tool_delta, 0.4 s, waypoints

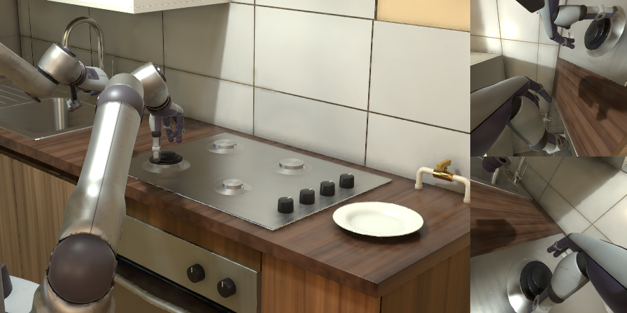R -177 604 1931, 3 99 11, 29 -11 95, 106, tips 17 -12 136, 28 115 137, 5 115 138, -11 31 88. L -383 502 1984, -37 67 64, -81 11 -58, 42, tips 16 -7 137, 26 -94 138, 5 -36 98, -11 -31 88. Camera 654, 0 31 95, 100 0 0

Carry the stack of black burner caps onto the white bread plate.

R500494537512499500500t500500500i500500500m500500500r500500499 L500500500500500500499t500500500i500500500m500500500r500500499
